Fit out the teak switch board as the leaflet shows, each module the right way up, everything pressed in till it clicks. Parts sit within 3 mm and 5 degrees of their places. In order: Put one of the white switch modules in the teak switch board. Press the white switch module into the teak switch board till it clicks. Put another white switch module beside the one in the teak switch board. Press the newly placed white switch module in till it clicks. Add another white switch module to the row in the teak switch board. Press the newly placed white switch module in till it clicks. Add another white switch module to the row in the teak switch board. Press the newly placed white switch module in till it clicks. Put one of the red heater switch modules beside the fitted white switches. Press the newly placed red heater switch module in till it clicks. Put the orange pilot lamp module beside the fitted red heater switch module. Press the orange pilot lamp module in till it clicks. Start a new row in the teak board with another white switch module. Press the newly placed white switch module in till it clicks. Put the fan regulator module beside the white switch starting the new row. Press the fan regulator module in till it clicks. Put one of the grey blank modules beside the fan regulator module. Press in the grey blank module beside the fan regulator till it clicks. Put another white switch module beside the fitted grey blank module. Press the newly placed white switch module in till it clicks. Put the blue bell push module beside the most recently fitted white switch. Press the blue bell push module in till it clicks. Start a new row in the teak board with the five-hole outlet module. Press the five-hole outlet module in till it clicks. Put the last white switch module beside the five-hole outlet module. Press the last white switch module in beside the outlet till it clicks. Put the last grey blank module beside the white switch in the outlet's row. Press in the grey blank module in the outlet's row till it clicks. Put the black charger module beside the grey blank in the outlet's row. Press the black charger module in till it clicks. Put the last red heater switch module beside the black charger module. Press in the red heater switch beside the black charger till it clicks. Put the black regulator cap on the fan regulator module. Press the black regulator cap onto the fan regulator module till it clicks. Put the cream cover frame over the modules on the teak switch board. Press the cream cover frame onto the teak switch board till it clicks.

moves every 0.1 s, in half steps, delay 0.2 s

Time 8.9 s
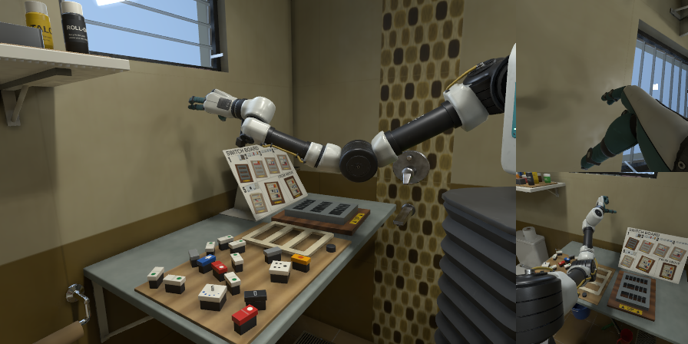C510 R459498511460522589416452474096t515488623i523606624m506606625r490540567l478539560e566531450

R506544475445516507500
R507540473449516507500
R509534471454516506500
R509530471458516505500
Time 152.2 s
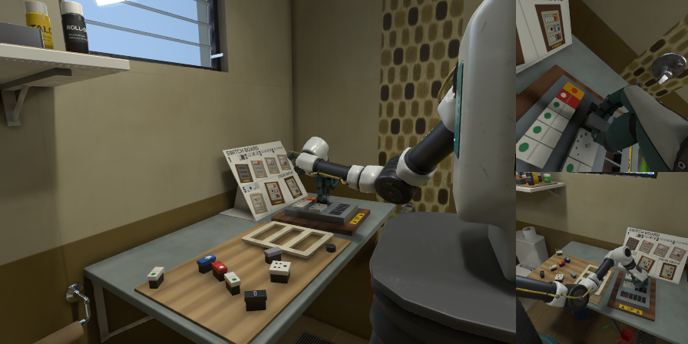C510 R560578529502600504555495584017t515530624i523562625m506562625r490543556l478542551e588543438

hold
R501496496500498500500
hold
R501500498
R499504497
R499508497
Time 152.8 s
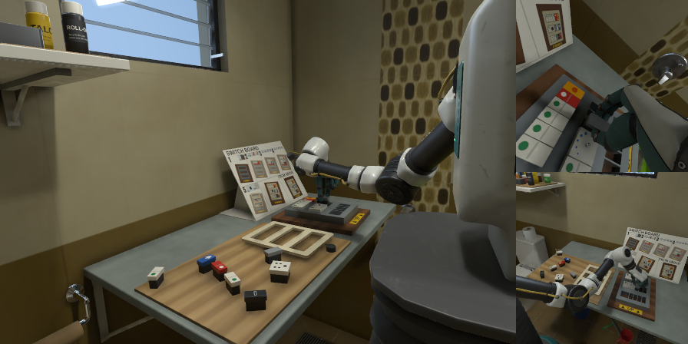C510 R560578529502600504554495584017t515530624i523562625m506562625r490543556l478542551e589543438

R501510496
hold
R501500496
hold
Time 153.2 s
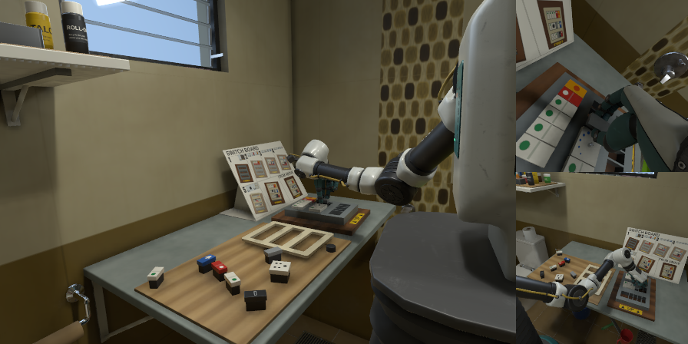C510 R560580529502600504554495584017t515530624i523562625m506562625r490543556l478542551e588544437

hold
Rt501510497i499495498m500495498
Rt500499500i500499500m500499500
Rt500498500i500502500m500502500
Rt500496500i500504500m500504500
Rt500493500i500508500m500509500r500499502l500499501
Rt500491501i500508500m500508500r500497503l501498505
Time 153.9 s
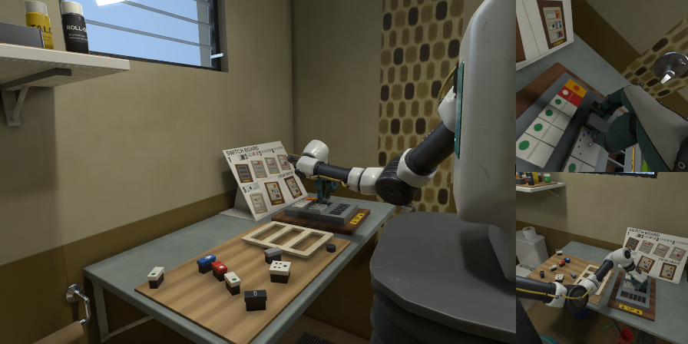C510 R560580529502600504554495584021t515528624i523564625m506564625r490543556l478542551e588544437

R501496498t500491501i500504500m500505500r500498506l500499503
Rt499491501i500501500m500501500r500499504l501498503
Rl501498503
Rt499494501r500500502
